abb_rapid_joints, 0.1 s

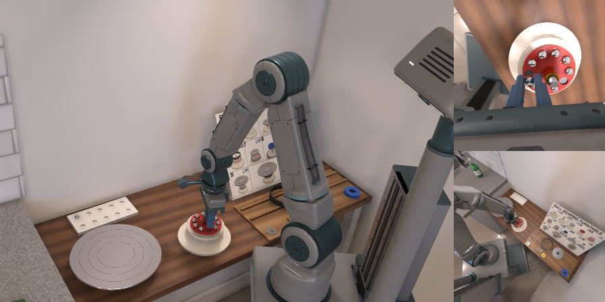R joints 41 19 -5 138 4 22 -66, 295 -239 101, 1 -1 -100, 29 -96 1, 15. Torso joints 536. Base. Camera 326 865 1060, -4 -84 -54, -99 -2 10
MoveAbsJ [41.3,19.5,-4.5,137.8,3.9,22.3,-65.8], vmax, fine, tool0;
g_MoveTo 14.9;
Set_torso [536.3];
Set_base [0.0,0.0,0.0];

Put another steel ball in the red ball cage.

MoveAbsJ [42.0,22.9,-3.7,138.1,4.6,18.4,-66.5], vmax, fine, tool0;
g_MoveTo 12.9;
Set_base [-0.1,0.0,0.0];
